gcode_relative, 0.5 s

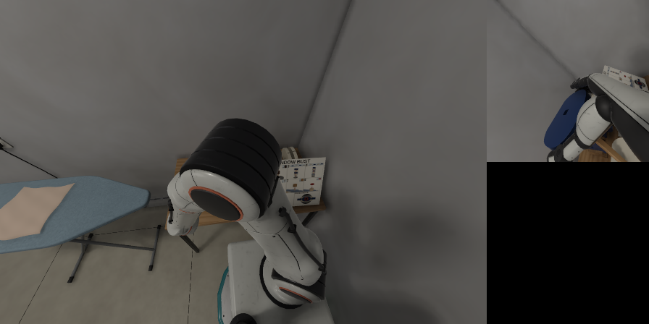R 500 204 407, 99 7 -9, 8 -99 9, 136, tips 21 -24 168, 33 169 168, 5 162 173, -22 181 159, -51 170 127. Base. Camera 17 148 920, 64 -8 -76, -13 -99 0

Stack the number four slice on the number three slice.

G91 G1 X-3.5 Y-3.1 Z-30.3 A4.1 B-4.6 C-0.2 S136.3
